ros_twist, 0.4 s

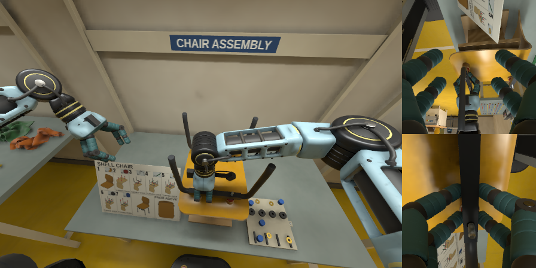R 335 15 1027, -6 -1 -100, -100 2 6, 11, tips 18 -13 131, 19 15 131, -19 15 131, -19 -12 131. L 387 305 1169, -7 -45 -89, 99 -16 0, 56, tips 18 36 131, 19 -36 131, -19 -36 131, -19 36 131. Base. Camera 136 9 1504, 72 6 -70, 8 -100 0

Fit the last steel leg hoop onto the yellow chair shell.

right_twist: {linear: {x: 0.000, y: 0.000, z: -0.002}, angular: {x: 0.00, y: 0.00, z: 0.00}}
right_gripper: {position: 0.016}
right_thumb: {thumb_x: 0.000, thumb_y: -0.072, thumb_z: 0.034}
right_index: {index_x: 0.000, index_y: 0.108, index_z: 0.075}
right_middle: {middle_x: 0.000, middle_y: 0.108, middle_z: 0.072}
right_ring: {ring_x: 0.000, ring_y: -0.104, ring_z: 0.070}
left_twist: {linear: {x: 0.000, y: 0.000, z: 0.000}, angular: {x: 0.00, y: 0.00, z: 0.00}}
left_gripper: {position: 0.056}
left_thumb: {thumb_x: 0.000, thumb_y: 0.000, thumb_z: 0.000}
left_index: {index_x: 0.000, index_y: 0.000, index_z: 0.000}
left_middle: {middle_x: 0.000, middle_y: 0.000, middle_z: 0.000}
left_ring: {ring_x: 0.000, ring_y: 0.000, ring_z: 0.000}
cmd_vel: {linear: {x: 0.000, y: 0.000}, angular: {z: 0.000}}
